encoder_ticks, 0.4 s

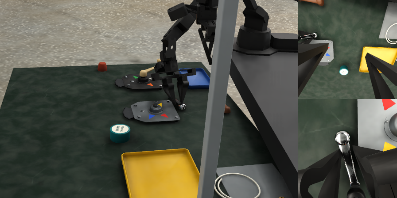R joints 39 43 86 34 48 86, 398 -83 768, -16 40 -90, 93 37 0, 21. L joints 53 25 68 1 89 51, 343 92 991, -3 2 -100, 4 100 2, 66. Camera 533 1106 1354, -3 -90 -44, -100 2 3
2497,2534,3028,2429,2597,3022,21,2650,2328,2822,2057,3064,2626,66

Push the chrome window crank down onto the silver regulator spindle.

2497,2534,3028,2430,2596,3020,7,2650,2328,2822,2057,3064,2626,66
